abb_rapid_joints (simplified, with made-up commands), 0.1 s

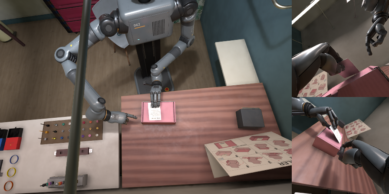R joints 27 77 -35 104 117 -51 -56, 533 -269 906, 5 17 -98, 36 92 18, 0, tips 35 78 95, 29 110 121, 6 40 65, -13 38 59. L joints -2 13 -54 111 77 41 -81, 498 -81 930, 92 -24 -31, -31 7 -95, 0, tips 17 -35 123, 23 -47 124, 6 -50 124, -13 -48 120. Torso joints 672. Base. Camera 782 -101 1858, -35 -1 -94, 22 97 -10
T_ROB_R: MoveAbsJ [26.5,77.5,-35.2,103.9,116.5,-51.1,-56.0], v10, fine, tool0;
T_ROB_R: g_MoveTo 0.0;
T_ROB_R: Set_thumb [35.5,77.5,94.6];
T_ROB_R: Set_index [29.5,109.7,120.9];
T_ROB_R: Set_middle [5.6,40.4,64.9];
T_ROB_R: Set_ring [-13.0,37.6,59.4];
T_ROB_L: MoveAbsJ [-2.4,12.9,-54.3,110.7,77.1,41.0,-81.2], v10, fine, tool0;
T_ROB_L: g_MoveTo 0.0;
T_ROB_L: Set_thumb [17.0,-35.0,123.2];
T_ROB_L: Set_index [23.5,-46.8,123.7];
T_ROB_L: Set_middle [5.6,-49.8,124.1];
T_ROB_L: Set_ring [-12.6,-47.7,120.2];
Set_torso [671.7];
Set_base [0.0,0.0,0.0];

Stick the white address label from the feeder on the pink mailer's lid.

T_ROB_R: MoveAbsJ [28.1,77.7,-37.3,106.2,112.9,-49.9,-50.7], v100, fine, tool0;
T_ROB_R: Set_thumb [35.7,77.1,95.0];
T_ROB_R: Set_index [29.4,110.3,121.0];
T_ROB_R: Set_middle [5.6,40.4,64.8];
T_ROB_R: Set_ring [-12.8,37.6,59.6];
T_ROB_L: MoveAbsJ [-1.9,13.2,-55.4,108.4,75.2,42.7,-78.4], v100, fine, tool0;
T_ROB_L: Set_thumb [18.1,-43.3,120.9];
T_ROB_L: Set_index [22.5,-40.4,120.9];
T_ROB_L: Set_middle [5.6,-47.2,122.9];
T_ROB_L: Set_ring [-12.8,-47.5,120.1];
Set_base [0.1,0.0,0.0];
